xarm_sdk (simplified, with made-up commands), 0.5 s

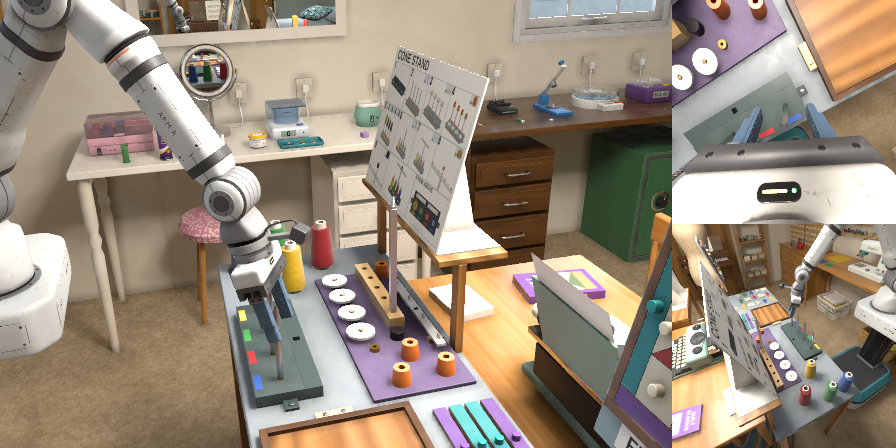R 518 -273 131, 23 -12 -97, -47 -88 0, 63. Camera 355 -1150 671, 26 88 -39, 95 -30 -3
arm.set_servo_cartesian([518.4, -272.6, 130.6, 179.9, -15.1, -28.2])
arm.set_gripper_position(486)

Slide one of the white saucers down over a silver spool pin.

arm.set_servo_cartesian([518.5, -272.6, 149.7, 179.9, -15.1, -28.2])
arm.set_gripper_position(487)
